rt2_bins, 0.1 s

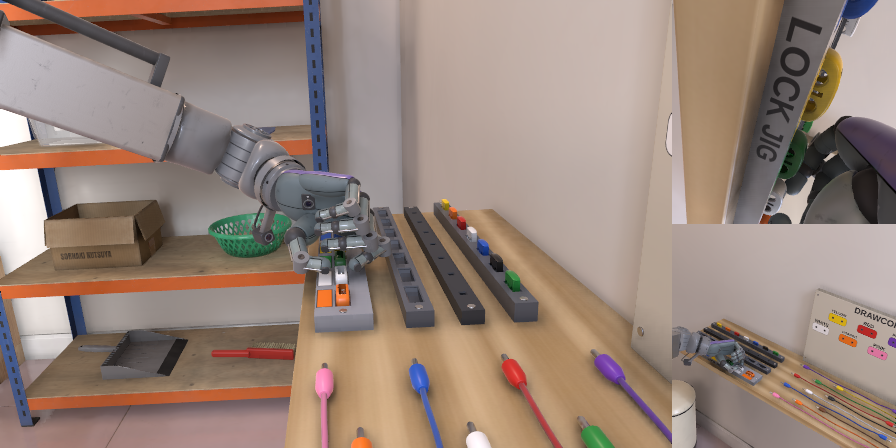R 631 225 27, 21 -90 -38, 97 22 0, 4, tips 18 32 104, 18 64 105, 7 37 86, -9 31 78, -18 32 70. Base. Camera 740 -242 212, -22 94 -28, 98 21 -5

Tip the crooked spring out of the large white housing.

0 129 129 127 128 128 128 244 128 128 128 128 128 128 128 128 128 128 128 128 128 128 128 128 128 128
